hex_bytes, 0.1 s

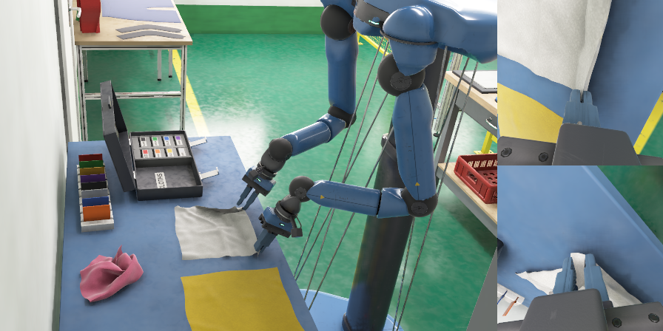R 69 1071 1607, -45 88 -12, 83 38 -40, 15. L 118 1071 1384, -47 88 -10, 86 48 19, 2. Base. Camera 1102, 4 50 87, 100 -8 0

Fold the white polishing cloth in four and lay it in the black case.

800800800800800800A35800800800800800800A30800800800
